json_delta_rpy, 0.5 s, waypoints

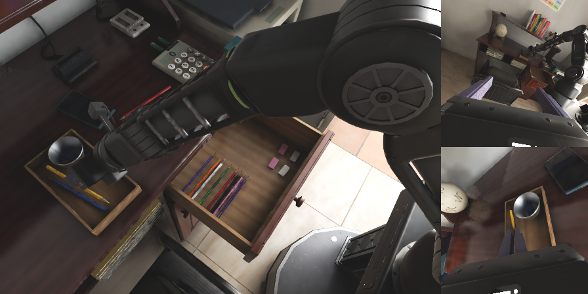R 284 -807 214, 43 -55 -71, -89 -12 -44, 6. L 477 75 431, -13 -90 -42, -97 3 23, 110. Camera 305 -449 792, -41 -24 -88, -59 81 5

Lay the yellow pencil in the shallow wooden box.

{"right": {"position": {"x": -0.6, "y": -3.6, "z": -24.8}, "rotation": {"roll": -0.6, "pitch": 0.1, "yaw": 0.1}, "grip": 0.19}, "left": {"position": {"x": 0.3, "y": 0.0, "z": -0.2}, "rotation": {"roll": -0.1, "pitch": 0.0, "yaw": 0.0}}}
